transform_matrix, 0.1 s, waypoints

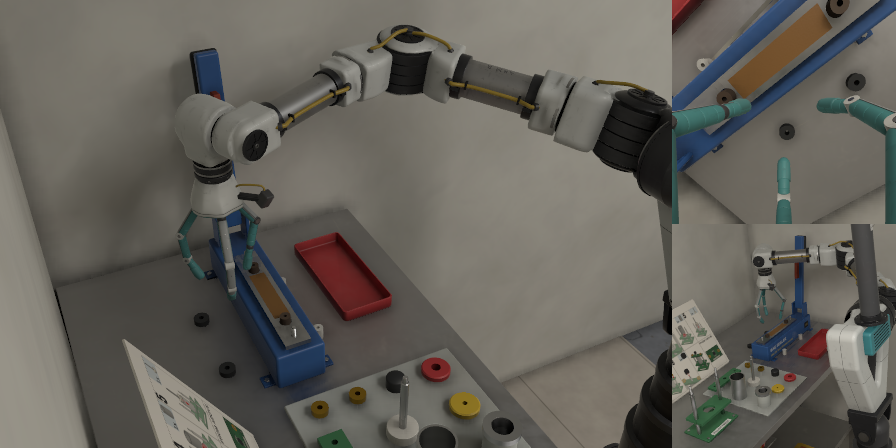R 670 -429 113, 0 -1 -100, 93 38 0, 79, tips 0 -46 199, 40 23 200, -40 23 200. Base. Camera 916 564 918, -34 -75 -57, -91 42 -1
matrix: -0.379 0.925 0.003 0.670 0.925 0.379 -0.008 -0.429 -0.009 -0.001 -1.000 0.113; gripper: 0.079; thumb: 0.000 -0.046 0.199; index: 0.040 0.023 0.200; middle: -0.040 0.023 0.200
base: 0.000 0.000 0.000

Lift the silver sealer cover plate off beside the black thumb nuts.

matrix: -0.083 0.997 -0.005 0.624 0.997 0.083 0.003 -0.402 0.003 -0.004 -1.000 0.113
